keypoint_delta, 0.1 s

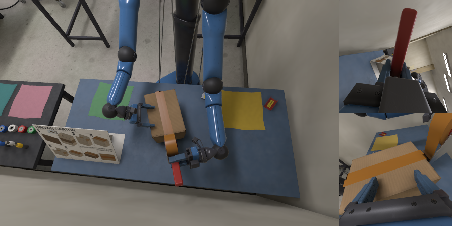R -147 855 295, 85 53 3, 3 0 -100, 94. L -34 784 47, -98 1 -21, -11 -85 51, 26. Base. Camera 1067, -6 94 34, 100 6 0

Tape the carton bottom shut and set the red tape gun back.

R501507501499501501498504501 L499506500503522487497478514 B500500500
